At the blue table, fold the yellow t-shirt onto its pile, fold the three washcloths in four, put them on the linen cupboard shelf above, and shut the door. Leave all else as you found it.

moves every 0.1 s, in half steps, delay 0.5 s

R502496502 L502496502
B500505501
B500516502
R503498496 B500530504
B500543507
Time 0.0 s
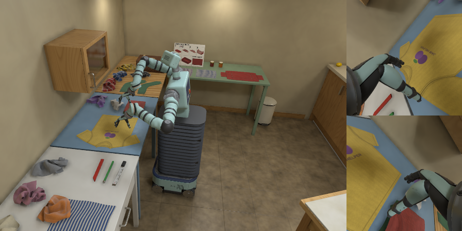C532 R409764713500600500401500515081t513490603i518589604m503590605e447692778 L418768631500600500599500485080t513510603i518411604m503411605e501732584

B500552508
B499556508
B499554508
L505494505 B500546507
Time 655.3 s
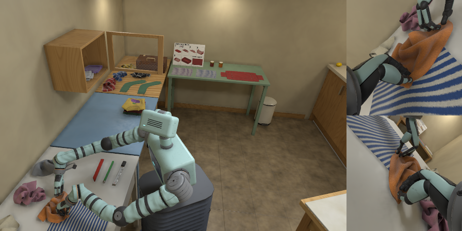C532 R345802501500600493498493400008t514531601i517549603m504555604e406756564 L364802465499600499598502520001t513470606i518456606m507456606e453756432

Rt500493501
Rt500492501i500502500m500503501
hold
Rt500492501
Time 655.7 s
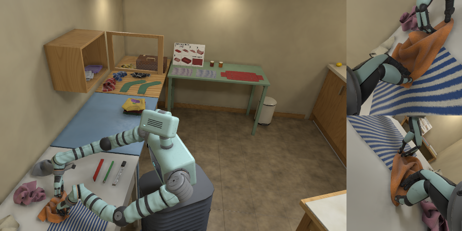C532 R345802501500600497501497400026t513521604i518560605m504559605e405755562 L364802465498600499598502520001t513470606i518456606m507456606e453756432

Rt499491501i501502500
Rt500499500i500498500m500498500
Rt500503500i500496500m500496500
R502500500t500504500i500496500m500496500
Ri500495500m500496500
Rt500504500i500495500m500496500
Rt500504500i500495500m500496500
Rt500504500i500495500m500496500
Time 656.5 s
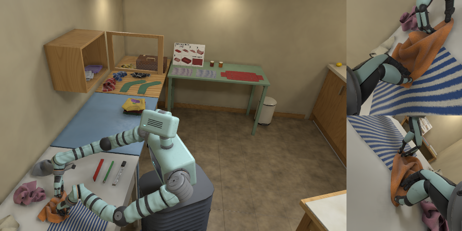C532 R345802501500600497501497400026t513520604i518560605m504558605e405755562 L364802465498600500598502520001t513470606i518456606m507456606e453756432

R502500500t500505500i500495500m500496500
Rt500505500i500494500m500496500
Rt500505500i500494500m500495500
Rt500506500i500493499m500495500
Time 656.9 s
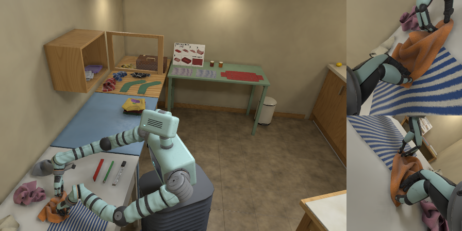C532 R345802501500600498501498400018t513523604i518554605m504554605e405754562 L364802465498600499598502520001t513470606i518456606m507456606e453756432

R502500500t500506500i500492499m500495500
Rt500507500i500492499m500495500
R504500501i500492498m500494500
R504500501t500503499i499496499m500494499
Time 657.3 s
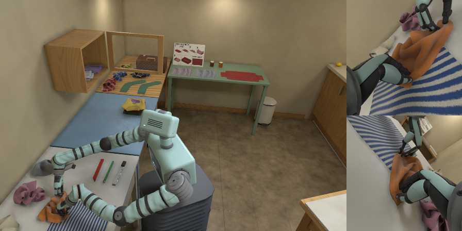C532 R345802501500600497501497400010t513527605i518550606m504549605e405754562 L364802465498600499598502520001t513470606i518456606m507456606e453756432

R502500500t501508498i499496499m500497499
Rt502519494i498489496m500494497
Rt503529489i498483493m501491495
Rt504534484i497479490m501489493
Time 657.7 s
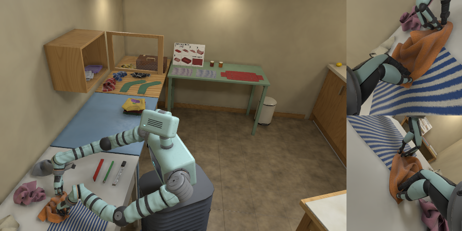C532 R345802501500600497501497400002t512530606i519545606m503545606e405754562 L364802465498600499598502520001t513470606i518456606m507456606e453756432

hold
hold
Ri498488493m500487494
hold
hold
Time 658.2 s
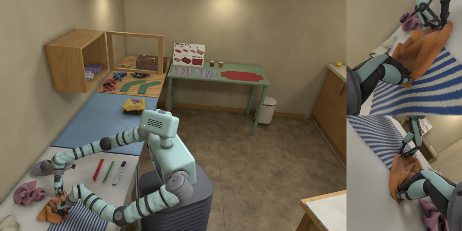C532 R345802501500600497501497400000t512530606i518542605m503544607e405754562 L364802465498600499598502520001t513470606i518456606m507456606e453756432

Rt505532485
R502502498
hold
R502500500
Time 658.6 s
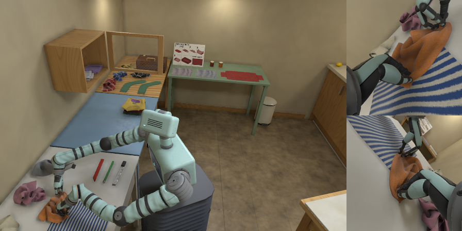C532 R345802501500600497501497400000t511533605i517536603m503545606e405754562 L364802465498600499598502520001t513470606i518456606m507456606e453756432

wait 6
R502496498 L502496498
R502492498 L502492498
R502486498 L502484498
R502476500 L504476499
R504470501 L504472501
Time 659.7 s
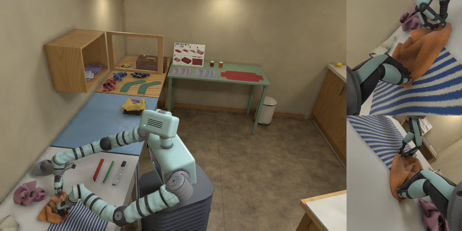C532 R346802501500600497501497400000t510534605i517535603m502545606e405755562 L364802465498600499598502520001t513470606i518456606m507456606e453756432

R504468499m503486493 L504468501
R504468501498504500500 L504468501502500502500
R504468501498506500500 L502470500
R504470499498506500500 L504470499500498502500
